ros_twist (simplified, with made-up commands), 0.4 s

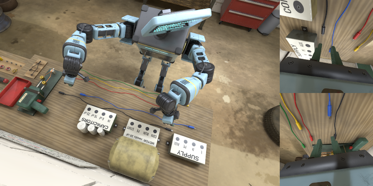R 625 -414 1010, 4 -35 -94, 98 21 -4, 29. L 653 231 1000, 2 41 -91, -100 4 -1, 29. Base. Camera 956 83 1777, -46 -9 -88, -32 95 7

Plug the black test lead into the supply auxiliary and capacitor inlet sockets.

right_twist: {linear: {x: 0.099, y: -0.167, z: -0.066}, angular: {x: -0.09, y: -0.10, z: -0.46}}
right_gripper: {position: 0.029}
left_twist: {linear: {x: 0.042, y: -0.020, z: -0.048}, angular: {x: 0.00, y: 0.00, z: 0.00}}
left_gripper: {position: 0.029}
cmd_vel: {linear: {x: 0.000, y: 0.000}, angular: {z: 0.000}}
